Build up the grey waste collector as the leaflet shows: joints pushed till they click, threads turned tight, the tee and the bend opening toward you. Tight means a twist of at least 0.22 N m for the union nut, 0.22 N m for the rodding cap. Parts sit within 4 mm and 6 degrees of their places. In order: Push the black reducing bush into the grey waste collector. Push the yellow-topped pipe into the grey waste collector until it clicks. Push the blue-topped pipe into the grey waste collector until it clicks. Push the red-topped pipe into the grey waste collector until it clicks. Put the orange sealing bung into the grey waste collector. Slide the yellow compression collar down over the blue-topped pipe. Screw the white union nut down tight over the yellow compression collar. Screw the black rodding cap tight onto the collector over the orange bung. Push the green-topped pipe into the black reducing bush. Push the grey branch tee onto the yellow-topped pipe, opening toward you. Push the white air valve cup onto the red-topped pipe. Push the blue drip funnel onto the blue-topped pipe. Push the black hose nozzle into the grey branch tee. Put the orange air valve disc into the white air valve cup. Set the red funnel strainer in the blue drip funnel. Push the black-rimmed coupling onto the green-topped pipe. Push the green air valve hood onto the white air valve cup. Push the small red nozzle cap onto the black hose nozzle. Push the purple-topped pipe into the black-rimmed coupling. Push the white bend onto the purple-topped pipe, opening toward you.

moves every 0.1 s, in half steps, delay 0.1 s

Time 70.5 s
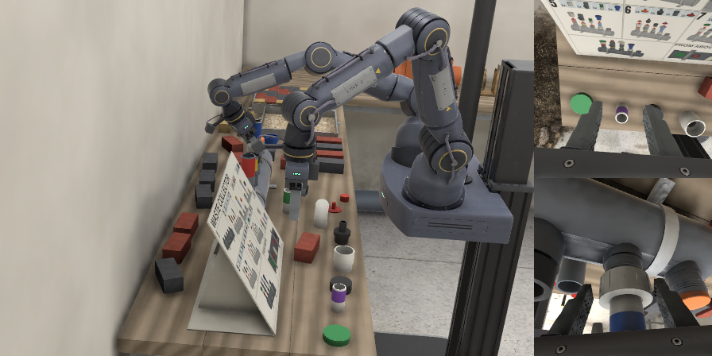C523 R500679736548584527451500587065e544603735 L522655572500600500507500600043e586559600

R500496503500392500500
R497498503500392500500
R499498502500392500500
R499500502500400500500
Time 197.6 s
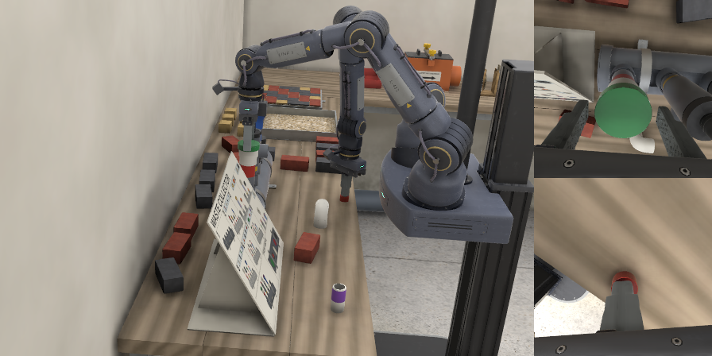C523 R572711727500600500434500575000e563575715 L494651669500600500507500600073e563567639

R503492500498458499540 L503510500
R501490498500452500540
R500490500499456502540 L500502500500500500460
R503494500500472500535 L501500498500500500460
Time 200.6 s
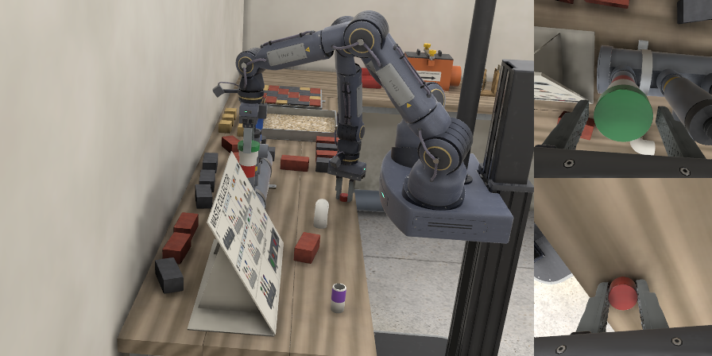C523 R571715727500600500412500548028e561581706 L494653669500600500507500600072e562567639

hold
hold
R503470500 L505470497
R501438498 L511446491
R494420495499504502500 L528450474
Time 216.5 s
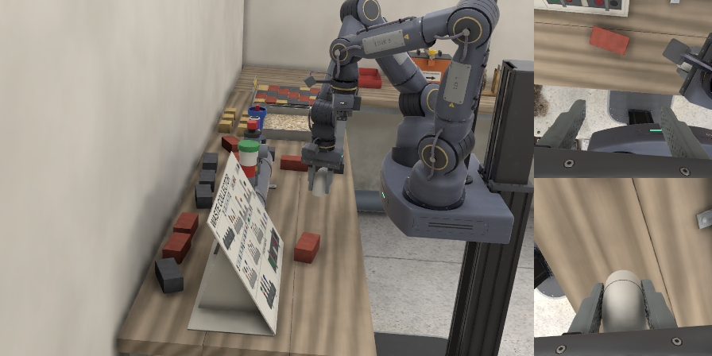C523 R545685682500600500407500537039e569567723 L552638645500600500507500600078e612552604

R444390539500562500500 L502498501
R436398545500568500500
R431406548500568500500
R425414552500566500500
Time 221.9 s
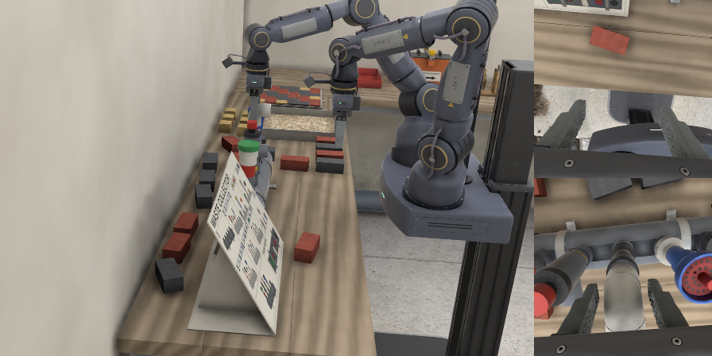C523 R498643714500600500508500600052e571566735 L552638646500600500507500600078e612552604

R562470496
R599496494500498500512
R620516494
R624526495500500500517
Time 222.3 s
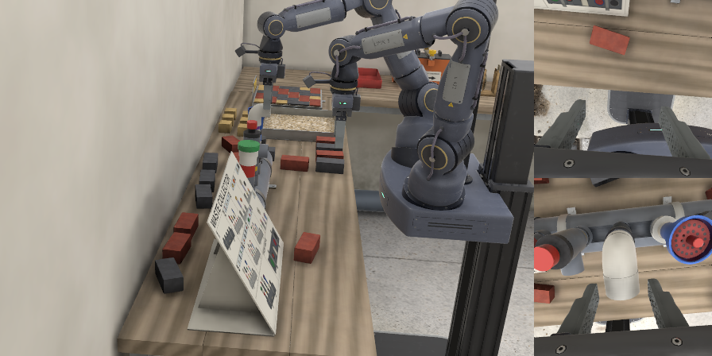C523 R510636713500600500508500600055e582559738 L552638646500600500507500600078e612552604

R626534493
R624538492498500499506
R623542494498498499500
R616546495
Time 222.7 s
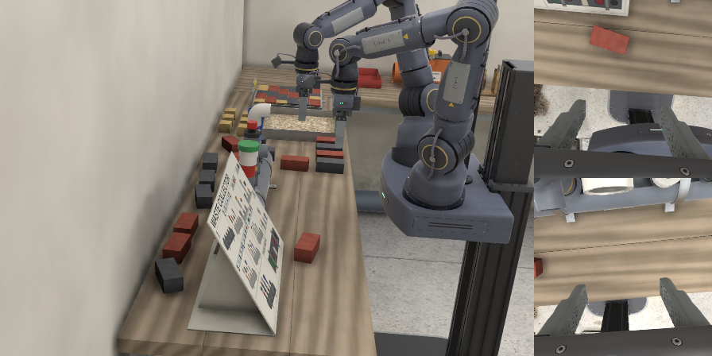C523 R536643711499600500508500600078e599552745 L552638646500600500507500600078e612552604

R593552494
R565550496
R538534499
R513510501501500498503
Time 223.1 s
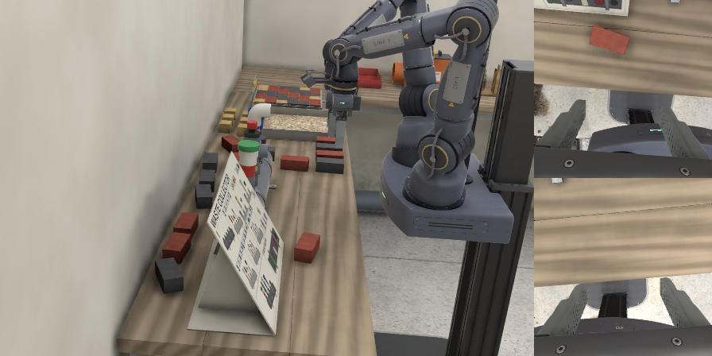C523 R555654711500600499507501600078e608550749 L552638646500600500507500600078e612552604

hold
hold
hold
hold
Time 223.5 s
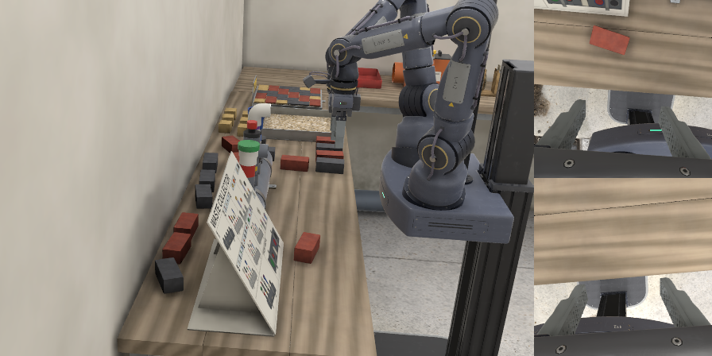C523 R557655711500600500507500600080e607550748 L552638646500600500507500600078e612552604

hold
hold
hold
hold
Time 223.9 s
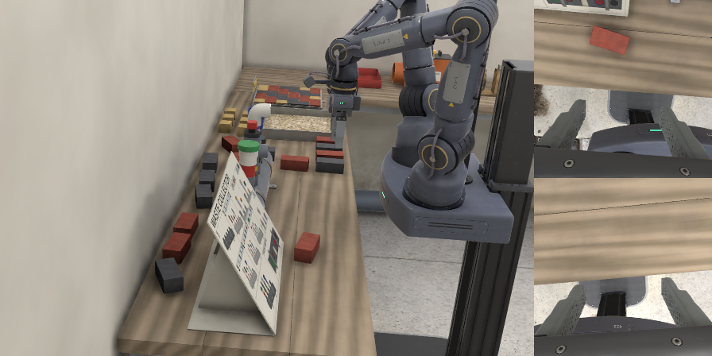C523 R557655711500600500507500600081e607550748 L552638646500600500507500600078e612552604

hold
hold
hold
hold
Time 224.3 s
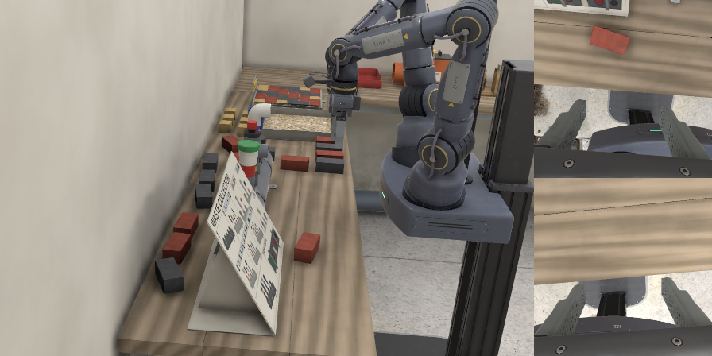C523 R557655711500600500507500600081e607550748 L552638646500600500507500600078e612552604

done
